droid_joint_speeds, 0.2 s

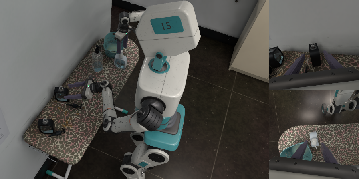R joints 34 88 -43 112 85 -83 42, 354 -454 878, -1 -1 -100, 32 95 -1, 60. L joints 34 -8 -73 66 -36 -75 -91, 582 -55 789, 90 14 -41, 15 -99 0, 85. Torso joints 361. Base. Camera 48 920 2207, 8 -62 -78, -96 -25 10

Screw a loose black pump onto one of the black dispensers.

[0.00, 0.00, 0.00, 0.00, 0.00, 0.00, 0.00, 0.53, 0.11, -0.03, 0.03, -0.38, 0.04, 0.37, 0.11, 0.34, 0.000, 0.000, 0.000, 0.00]
